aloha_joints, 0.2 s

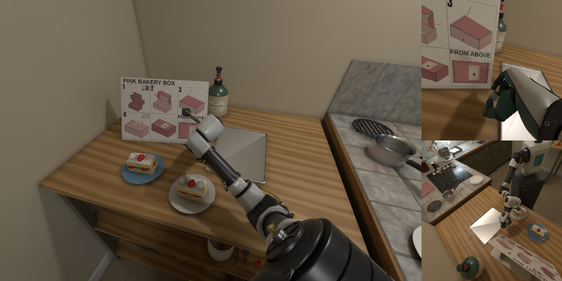R joints 19 34 102 3 -84 80, 532 -475 945, 42 11 -90, 33 -94 4, 13, tips 17 25 106, 18 63 108, 6 44 70, -10 41 63, -21 40 57. Torso joints 335. Base. Head -45 37. Camera 75 -66 1446, 54 -55 -64, -70 -71 3
[0.335, 0.586, 1.778, 0.053, -1.463, 1.394, 0.14, 0.017, 0.025, 0.106, 0.018, 0.063, 0.108, 0.006, 0.044, 0.070, -0.010, 0.041, 0.063, -0.021, 0.040, 0.057, 0.335, 0.000, 0.000, 0.000, -0.778, 0.654]

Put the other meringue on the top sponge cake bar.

[0.390, 0.436, 1.836, -0.035, -1.530, 1.273, 0.12, 0.017, 0.026, 0.106, 0.018, 0.061, 0.107, 0.006, 0.044, 0.071, -0.010, 0.041, 0.063, -0.021, 0.040, 0.057, 0.335, 0.000, 0.000, 0.000, -0.776, 0.654]
